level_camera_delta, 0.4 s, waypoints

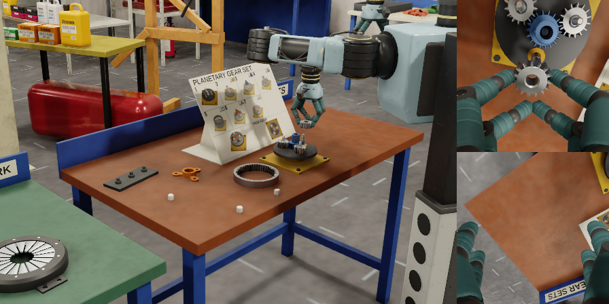R 498 359 1947, 0 100 0, -96 0 -27, 112, tips 19 -66 131, 19 66 131, -19 66 131, -19 -66 131. L 274 592 1795, 1 100 1, -85 0 52, 33, tips 19 23 130, 19 -25 131, -19 -7 125, -19 6 125. Base. Camera 723, 0 37 93, 100 -1 0

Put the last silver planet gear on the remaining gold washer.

R501500501500500500500 L493511499499501500485t500485495i500525491m500502499r500497499 B500500500
